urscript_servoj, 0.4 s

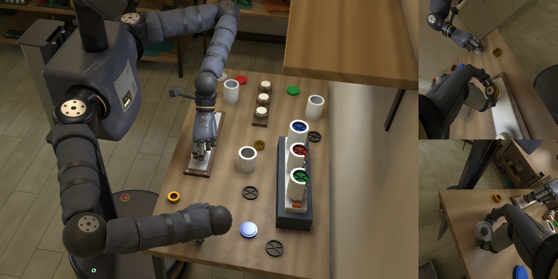R joints 82 66 -101 100 122 -79 -104, 392 -290 14, -1 1 -100, -64 77 2, 45, tips 15 14 124, 24 74 125, 6 74 125, -10 43 56, -22 42 51. L joints 93 34 -107 129 69 -41 21, 346 -13 62, 0 0 -100, -15 99 0, 38, tips 16 -21 124, 24 -74 125, 6 -73 125, -9 -40 61, -22 -40 55. Torso joints 676. Base. Camera 572 -934 1075, -14 69 -71, 98 21 0
servoj([1.4318, 1.1491, -1.7589, 1.7454, 2.1285, -1.3829, -1.8134]) # right
rq_move(135) # right
set_thumb([0.015, 0.014, 0.124]) # right
set_index([0.024, 0.074, 0.125]) # right
set_middle([0.006, 0.074, 0.125]) # right
set_ring([-0.010, 0.043, 0.056]) # right
set_little([-0.022, 0.042, 0.051]) # right
servoj([1.6197, 0.5916, -1.8756, 2.2442, 1.2065, -0.7111, 0.3634]) # left
rq_move(155) # left
set_thumb([0.016, -0.021, 0.124]) # left
set_index([0.024, -0.074, 0.125]) # left
set_middle([0.006, -0.073, 0.125]) # left
set_ring([-0.009, -0.040, 0.061]) # left
set_little([-0.022, -0.040, 0.055]) # left
set_torso([0.676])
set_base([0.000, 0.000, 0.0000])

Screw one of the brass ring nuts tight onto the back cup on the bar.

servoj([1.4229, 1.1496, -1.7489, 1.7417, 2.1284, -1.3880, -1.8153]) # right
rq_move(174) # right
set_thumb([0.016, 0.029, 0.122]) # right
set_index([0.023, 0.067, 0.124]) # right
set_middle([0.006, 0.067, 0.123]) # right
set_ring([-0.011, 0.043, 0.056]) # right
set_little([-0.021, 0.042, 0.051]) # right
servoj([1.4126, 0.5973, -1.6927, 2.3431, 0.8621, -1.0307, 0.8246]) # left
rq_move(179) # left
set_thumb([0.015, -0.025, 0.124]) # left
set_index([0.024, -0.068, 0.125]) # left
set_middle([0.006, -0.068, 0.125]) # left
set_ring([-0.010, -0.040, 0.066]) # left
set_little([-0.021, -0.039, 0.060]) # left
set_torso([0.674])
set_base([0.000, 0.000, 0.0001])
